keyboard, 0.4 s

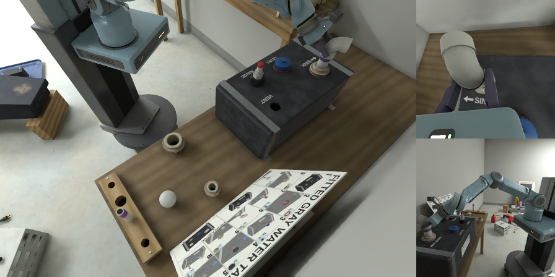R 375 472 603, 64 57 -51, -63 0 -78, 41. Camera 729, 0 86 51, 100 1 0

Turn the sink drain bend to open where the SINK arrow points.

> d6 f1 s5 q21 x9
